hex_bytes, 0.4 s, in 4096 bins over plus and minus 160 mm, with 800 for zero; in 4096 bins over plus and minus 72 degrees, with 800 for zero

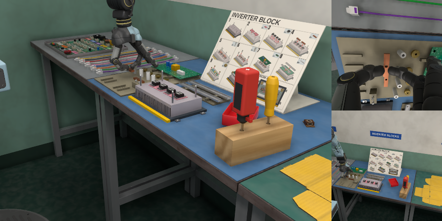R -148 420 1412, 8 100 5, 83 -9 55, 7, tips 0 -17 158, 30 109 169, 0 13 160, -30 105 172. Base. Camera 457, 0 40 92, 100 0 0

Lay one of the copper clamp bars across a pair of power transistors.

4477E05C9800800800FFF8008008008007EA810800800800800800800800800800
